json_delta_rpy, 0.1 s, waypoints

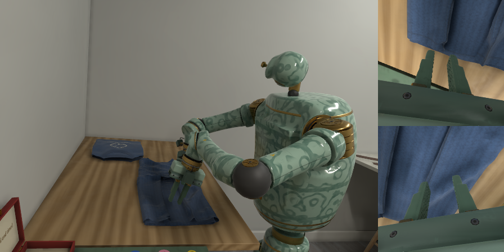R 412 -108 884, 0 -1 -100, -79 -62 1, 36. L 485 65 886, 29 0 -96, -96 0 -29, 22. Base. Camera 658 964 1319, -20 -96 -19, -98 18 11

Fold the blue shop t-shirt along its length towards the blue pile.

{"right": {"position": {"x": 3.9, "y": 2.1, "z": 0.5}, "rotation": {"roll": 0.0, "pitch": -0.2, "yaw": -0.2}, "grip": 0.30}, "left": {"position": {"x": -2.3, "y": -0.4, "z": 0.5}, "rotation": {"roll": -0.4, "pitch": 0.4, "yaw": 1.5}, "grip": 0.31}, "base": {"forward": 0.0, "left": 0.2, "turn_left": 0.0}}
